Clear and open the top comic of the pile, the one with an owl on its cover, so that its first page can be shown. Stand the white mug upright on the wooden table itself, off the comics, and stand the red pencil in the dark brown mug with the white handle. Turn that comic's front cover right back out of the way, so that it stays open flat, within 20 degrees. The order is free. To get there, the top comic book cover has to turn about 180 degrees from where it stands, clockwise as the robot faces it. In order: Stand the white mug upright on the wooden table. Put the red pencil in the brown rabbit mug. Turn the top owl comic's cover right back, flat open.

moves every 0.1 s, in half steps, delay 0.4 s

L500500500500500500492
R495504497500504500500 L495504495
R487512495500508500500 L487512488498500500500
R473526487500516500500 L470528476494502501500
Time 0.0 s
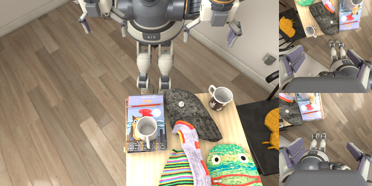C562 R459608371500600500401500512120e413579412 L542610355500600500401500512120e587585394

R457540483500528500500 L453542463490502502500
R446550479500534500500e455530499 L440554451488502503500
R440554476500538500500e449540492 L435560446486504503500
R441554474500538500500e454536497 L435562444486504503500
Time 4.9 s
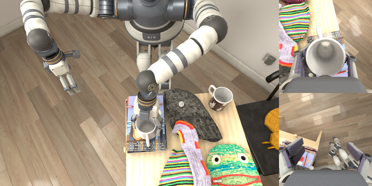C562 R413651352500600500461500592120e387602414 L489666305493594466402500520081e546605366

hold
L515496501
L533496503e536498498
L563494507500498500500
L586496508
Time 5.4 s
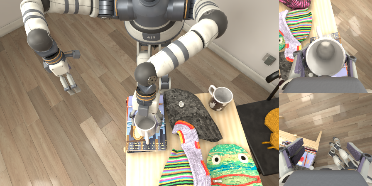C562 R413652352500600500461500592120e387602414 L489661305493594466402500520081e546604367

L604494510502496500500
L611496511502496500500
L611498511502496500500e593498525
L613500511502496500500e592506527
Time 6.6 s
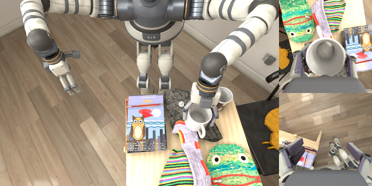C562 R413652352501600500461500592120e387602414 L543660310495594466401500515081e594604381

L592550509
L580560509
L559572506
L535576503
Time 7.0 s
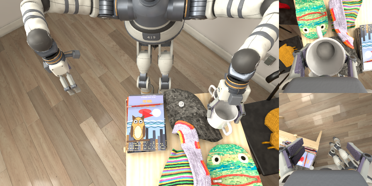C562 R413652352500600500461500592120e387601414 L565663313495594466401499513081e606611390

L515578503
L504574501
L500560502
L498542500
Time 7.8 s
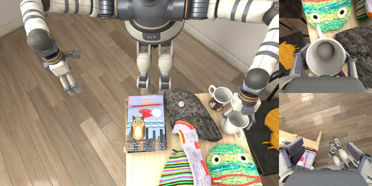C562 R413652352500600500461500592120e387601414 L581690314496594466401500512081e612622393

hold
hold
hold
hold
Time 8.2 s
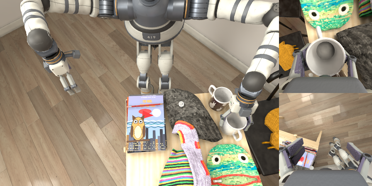C562 R413652352500600500461500592120e387601414 L581693314496594466401500512081e612622392

hold
L500488502
L501470504
L501446506e507494513
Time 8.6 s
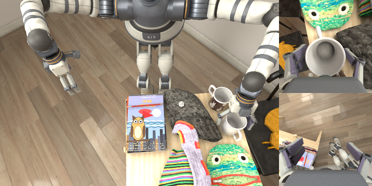C562 R413652352500600500461500592120e387601414 L581693314496594466401500512105e612622392

L497426507500498500500
L488420509500494502500
L473424510502488502500
L451438509505478503500
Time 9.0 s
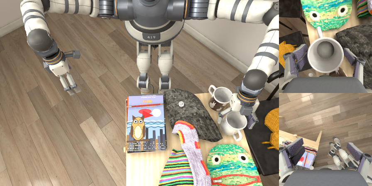C562 R413652352500600500461500592120e387601414 L581687315496594466401500512105e613621394

L432448508507468505500
L421456511508464507500
L419462511508464507460e451460463
L419472513508464507460
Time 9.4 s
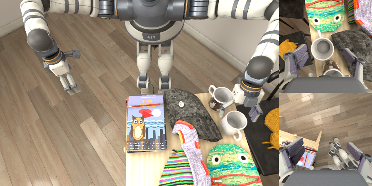C562 R413652352500600500461500592120e387601414 L576672317498594467400499503105e611615394

L419482513506462507460
L419492515506462507500
L422498517506462507500
L422500517508462509460e442478469
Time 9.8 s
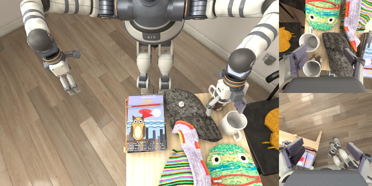C562 R413652352500600500461500592120e387602414 L559664319502596471403495477105e602606387

L422500517508462509471e443484471
L422500517506464507500e441486474
L420500517506462507500e438486477
L420500517506462507500e436486479
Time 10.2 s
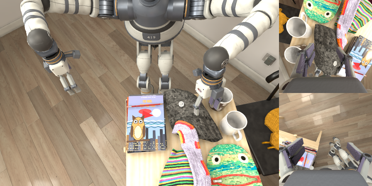C562 R413652352500600500461500592120e387601414 L543663322506597477413493450053e589600381

L422502519506462507500e437490481
L422500517506462509500
L420500517506462509500
L420500517506462507500
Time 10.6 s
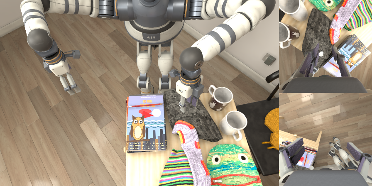C562 R413652352500600500461500592120e387602414 L526663326507598483431492428040e576597376

L420502519506464507500
L418508518506464507500e436508489
L416514518506462507500e434516488
L412522519506462509500
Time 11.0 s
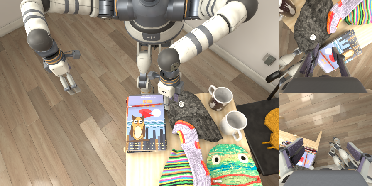C562 R413652352500600500461500592120e387602414 L510663330506599489453493412040e562595373

L410526519506464509500
L410528517506464507500
L415528516506466507500
L435522514503474505500
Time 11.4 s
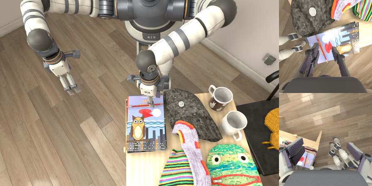C562 R413652352500600500461500592120e387602414 L492666334504600495479496402040e547597371

L459512509501484504500e471518498
L480506504500492502500e491514496
Le498504498
hold
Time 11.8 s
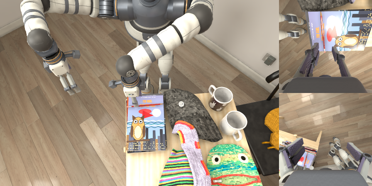C562 R413652352500600500461500592120e387602414 L475671337501600500502500400040e532602371

hold
hold
L502516498500500500486
L502534500
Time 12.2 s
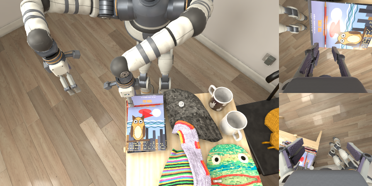C562 R413652352500600500461500592120e387601414 L473672338500600500506500400040e531603371

L502556500
L500566500
L500562500
L500546500
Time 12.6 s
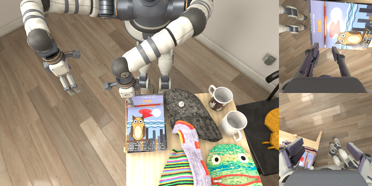C562 R413652352500600500461500592120e387601414 L473675338501600500506500400039e531605370

L502530500
L500518500
Le505508495
L500502500
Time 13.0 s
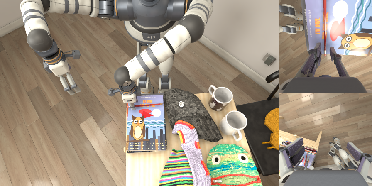C562 R413652352500600500461500592120e387601414 L473687338501600500506500400026e529609368

hold
L500502500500500500490
L500502500500500500490
L500502500500500500490
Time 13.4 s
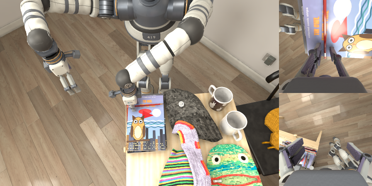C562 R413652352500600500461500592120e387602414 L473689338500600500506500400026e530611367

hold
hold
L500502500500500500490
L500500500500502500492
L500500500500502500487
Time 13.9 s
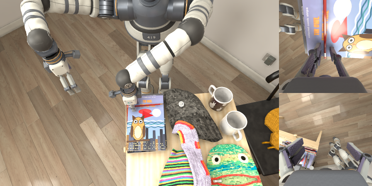C562 R413652352500600500461500592120e387602414 L473689338500600500506500400022e530611367

L500500500500500500500
hold
L500498500
L500488500
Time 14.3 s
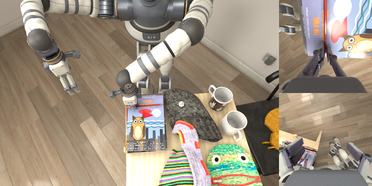C562 R413652352500600500461500592120e387602414 L473690338500600500505500400007e530611367

L500476500
L500458500
L500446500
L500450500
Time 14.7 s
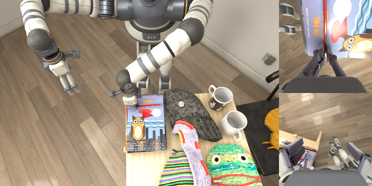C562 R413652352500600500461500592120e387602414 L473689338500600500506500400006e530610368

L500464500
L500484500
hold
hold
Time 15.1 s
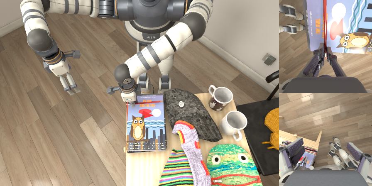C562 R413652352500600500461500592120e387602414 L473679338500600500506500400006e531606370

L508488500499500504500
L520472500498498509500
L538448498497496517500e578466500
L554432497497494523500
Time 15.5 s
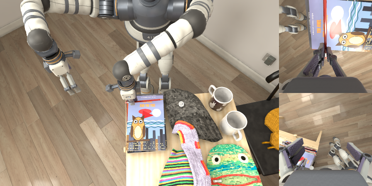C562 R413652352500600500461500592120e387602414 L473677338500600500506500400006e531605370

L569424497496494529500
L578428500495494532500
L586436500495494534500
L592444499495494536500e651508537
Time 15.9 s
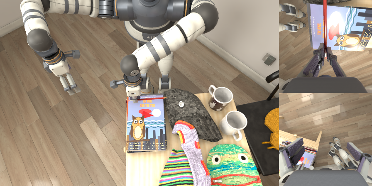C562 R413652352501600500461500592120e387602414 L480668337489599497508498400006e545598371

L598450499496492538500e650528543
L598454499495492536500e642542551
L600460501495492536500
L605470502493494536500
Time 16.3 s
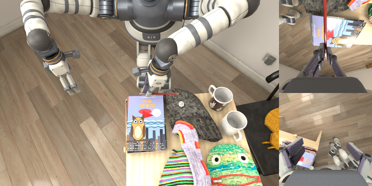C562 R413652352501600500461500592120e387602414 L497654337465593491513496401006e575594377

L607478504493494536500
L607478504495492536500e593596572
L605482504495492534500e577604572
L603488503495494534500e558592571
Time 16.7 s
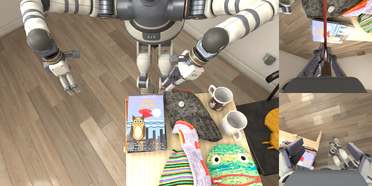C562 R413652352501600500461500592120e387601414 L518646338442580485520496402006e603604390

L599498503495494532500
L591506505496494529500
L583514505495494526500
L574514503497496523500
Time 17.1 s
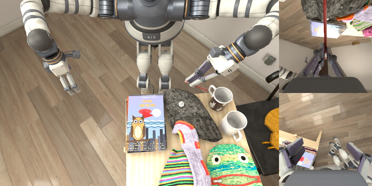C562 R413652352501600500461500592120e387602414 L539642339425562478526497404006e619624405

L558512502497496517500
L539508502498498511500
L520504500
L506502499500500502500
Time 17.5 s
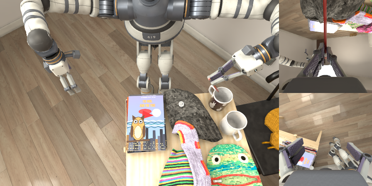C562 R413652352500600500461500592120e387601414 L557643340415545473530499405006e624636418

L500502500
hold
hold
L504518501
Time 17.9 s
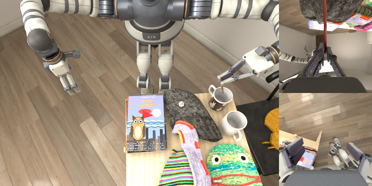C562 R413652352500600500461500592120e387601414 L562644340413541471531500405006e625638420

L509538502
L515562505
L520576506
L520584506
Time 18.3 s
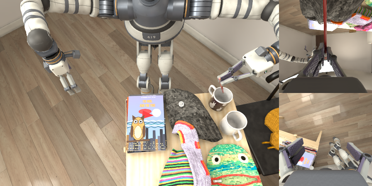C562 R413652352500600500461500592120e387601414 L562645340413541472531500405006e625639421

L520582506
L515568505
L513552503
L509534502
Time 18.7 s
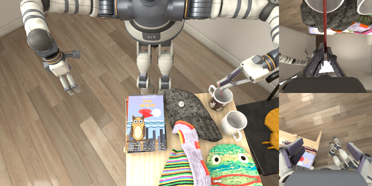C562 R413652352500600500461500592120e387601414 L565660341413540472531500405006e625642424

L504520501500500498529
L502508502
hold
L500500500
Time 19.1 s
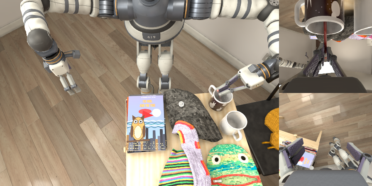C562 R413652352500600500461500592120e387601414 L568672342413540472531500405006e625643426

hold
hold
hold
hold
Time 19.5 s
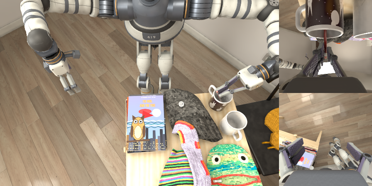C562 R413652352500600500461500592120e387601414 L568673342413541471531500405028e625643426

L509492502
L522482506
L537468512
L544454515497502497500
L531442512488510490500
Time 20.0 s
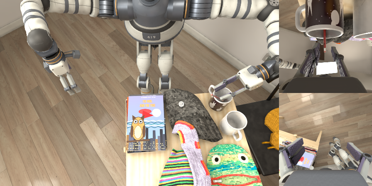C562 R413652352500600500461500592120e387601414 L568673342413541472531500405035e625643426

L509434506478518482500
L487432499470524474500
L472434492465528469500
L459446488460530468500
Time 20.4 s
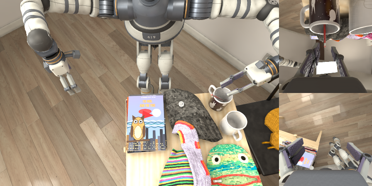C562 R413652352500600500461500592120e387601414 L576665345414542471530497405035e625644428

L450462486460530468500
L444480485460530466500
L441490484460532466500
R505502497 L439496482460532468500
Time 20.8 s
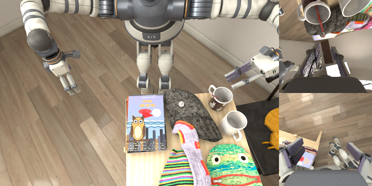C562 R413652352500600500461500592120e387601414 L573651344418552476510472405035e625639422

R514508491500504500460 L439498482460530468500
R534518478500510500460 L439498482458530468500
R552530464500516498460 L439496482458530468500
R570538452500522498500e541502442 L439496482458530466500
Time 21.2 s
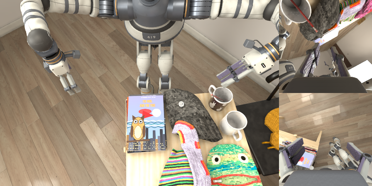C562 R413652352500600500461500592120e387601414 L561647341427565477480447418035e623632414

R578544446500524498500 L437496483458530466500
R582546446499524496460 L437498483460530468500
R582544446497524497460 L439502482460530468495
R582546446499526496460 L439518480460530468500
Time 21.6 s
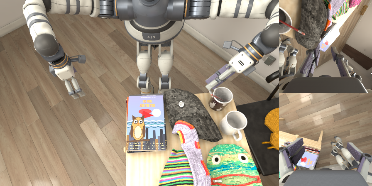C562 R421656347500600500468500595117e393600406 L549647337438573471450435443035e620625406

R582548444499526496460e565524439 L439532480458530468500
R578554446497522497460e561534442 L437550481458532468500
R570558452498516498460 L437560481460530468500
R557562461498510498466 L437566481460530468500
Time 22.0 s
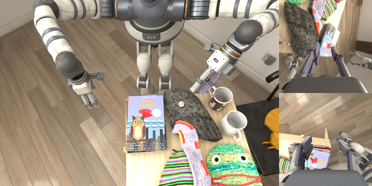C562 R437665336501600501485499599079e406602392 L536647334450577462425439475035e614617398

R547562470 L439566482463528469500
R532552479 L446570487468524476500
R519534486 L457572489478516484500
R509516492 L470574492488508492500
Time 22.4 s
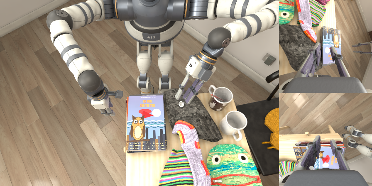C562 R453676325503600501499499600012e419609382 L523657329458576450410457509030e605612388

L479570496
L487556497
L493538497
hold
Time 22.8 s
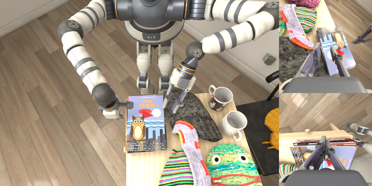C562 R459686321503600501500499600000e424613378 L512672326462571441408476530030e596614378

L500506500
L502502500
hold
hold
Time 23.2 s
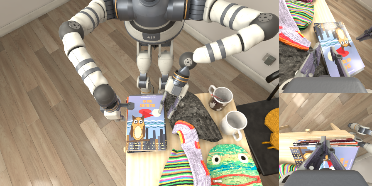C562 R459686321503600500500500600000e424613378 L509682326462571441408476531030e593618374

hold
R500506500 L500508500
R498514500 L500516500
R498522500 L500526500
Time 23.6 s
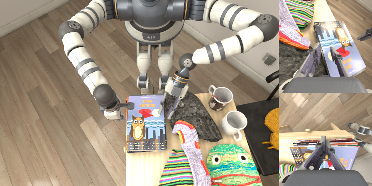C562 R459686321503600500500500600000e424613378 L509682326462571441408476530030e593619374

R500524500 L500528500
R502520502 L500524500
R502512502 L502516500
R508504500
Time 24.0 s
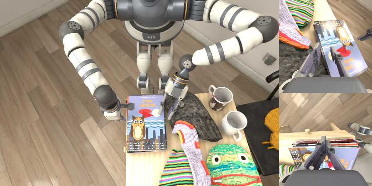C562 R458688321503600500500500600000e424614378 L509685326462571441408476530030e593620373

R516500499 L500502500
R522500499
R522500499e511506496 L498500500
R520500500 L496500501
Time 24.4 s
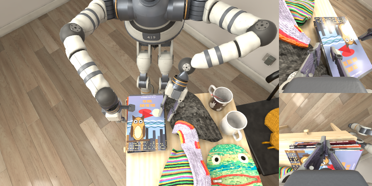C562 R459691321503600500500500600000e424616377 L510689326462571441408476530030e593623373

R516500501 L494500501500500498500
L496492501499500496500
L494482501501502496500
R506500501 L492472500500502500500
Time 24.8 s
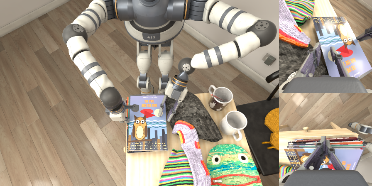C562 R464691321503600500500500600000e427616376 L509689326462571441408476530030e593623372

L492466500499502506500
L492460500499502516500
L492456500500502527500
L490454500498502531500
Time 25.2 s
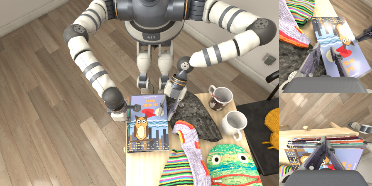C562 R464691321503600500501500600000e428616376 L509686326464572441407479530031e591620372

L489456498499500533500
L487458499499500535500
L485458499500502537500
L484460499500502539500
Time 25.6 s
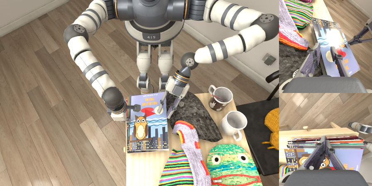C562 R464691321502600500501500600000e428616376 L509677326454566441411466530031e597620377

L482462500501502541500
L484464499499500541500
L486466501500500539500
L482470500499500533500
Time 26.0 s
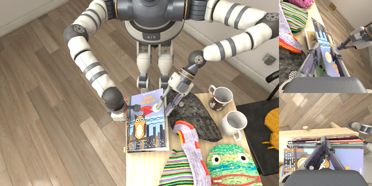C562 R464691321503600500501500600000e428616376 L506669326440554441422445530031e604624381

L475472499500500527500
L471478500500500520500
L476484501499500516500
L486492501
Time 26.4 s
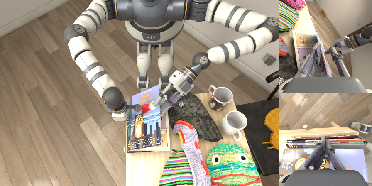C562 R465691321503600500500500600000e428616376 L503662326428536441439427530030e607632383

hold
hold
L500500500
hold
